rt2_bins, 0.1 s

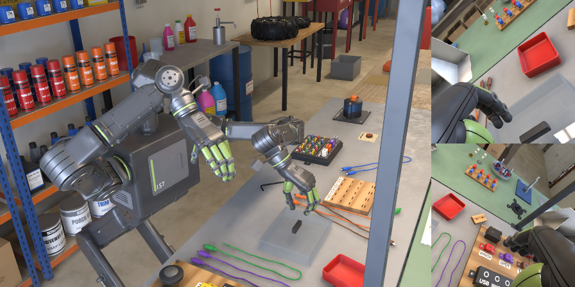R 421 -144 1185, 0 0 -100, 100 0 0, 96, tips 15 -12 123, 21 106 124, 4 106 125, -13 107 122, -28 104 102. L 512 116 959, 3 3 -100, -98 -17 -4, 28, tips 16 -25 124, 24 -68 125, 6 -69 125, -10 -40 66, -22 -39 59. Base. Camera 1031 -796 1676, -61 67 -44, 76 65 -5

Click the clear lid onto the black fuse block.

0 128 128 128 128 128 128 0 128 128 128 128 128 128 128 128 128 128 128 128 128 128 128 129 126 125 128 128 128 179 128 128 128 128 128 128 128 128 128 128 128 128 128 128 128 128 128 128
